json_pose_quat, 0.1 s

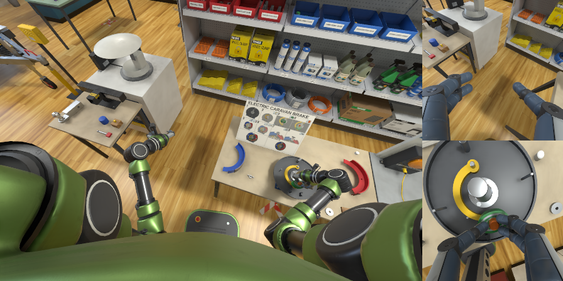R 383 -464 927, 7 -13 -99, -45 -89 8, 14, tips 0 -15 144, 12 15 146, -12 16 146. L 497 320 1106, 72 26 -64, 34 -94 0, 69, tips 0 44 145, 12 -43 146, -12 -42 146. Base. Camera 98 7 1791, 49 6 -87, 12 -99 0
{"right": {"position": [0.383, -0.464, 0.927], "rotation": [0.055, 0.970, -0.230, 0.050], "gripper": 0.014, "thumb": [0.000, -0.015, 0.144], "index": [0.012, 0.015, 0.146], "middle": [-0.012, 0.016, 0.146]}, "left": {"position": [0.497, 0.320, 1.106], "rotation": [0.075, -0.893, -0.157, -0.415], "gripper": 0.069, "thumb": [0.000, 0.044, 0.145], "index": [0.012, -0.043, 0.146], "middle": [-0.012, -0.042, 0.146]}, "base": [0.000, 0.000, 0.000]}

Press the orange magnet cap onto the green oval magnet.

{"right": {"position": [0.390, -0.449, 0.951], "rotation": [0.043, 0.986, -0.146, 0.075], "gripper": 0.029, "thumb": [0.000, -0.025, 0.145], "index": [0.012, 0.025, 0.147], "middle": [-0.012, 0.026, 0.146]}, "left": {"gripper": 0.070, "index": [0.012, -0.042, 0.147], "middle": [-0.012, -0.042, 0.147]}}
